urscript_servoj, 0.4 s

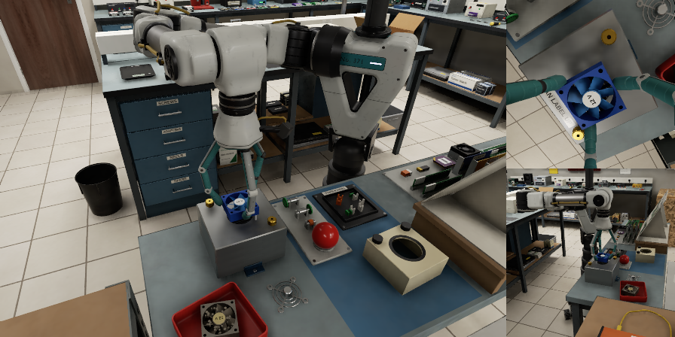R joints 110 37 -95 96 -79 93 -115, 524 -94 119, 0 -1 -100, 99 -11 0, 62, tips 0 -39 199, 30 18 199, -34 19 199. Torso joints 275. Camera 924 178 531, -71 -42 -56, -51 86 0
servoj([1.9220, 0.6489, -1.6575, 1.6839, -1.3786, 1.6239, -2.0048])
rq_move(165)
set_thumb([0.000, -0.039, 0.199])
set_index([0.030, 0.018, 0.199])
set_middle([-0.034, 0.019, 0.199])
set_torso([0.275])

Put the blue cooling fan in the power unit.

servoj([1.9053, 0.6512, -1.6631, 1.6909, -1.3930, 1.6092, -2.0018])
rq_move(186)
set_thumb([-0.001, -0.019, 0.194])
set_index([0.009, 0.005, 0.194])
set_middle([-0.008, 0.000, 0.191])
